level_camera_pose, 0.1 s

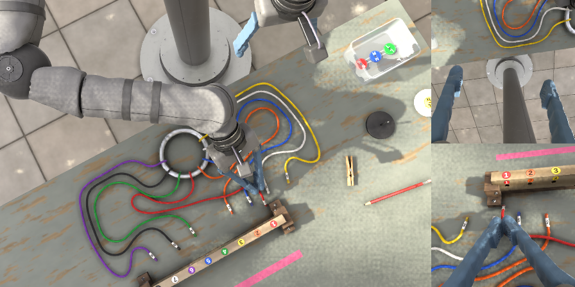R 88 833 12, 40 72 -56, -82 1 -57, 0. L 110 648 281, 0 100 0, -98 0 -19, 124. Camera 877, 0 99 13, 100 0 0
R522708253540572444418501443000 L527662320500600500402500481124

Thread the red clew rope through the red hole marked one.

R522711255526582448410500455000
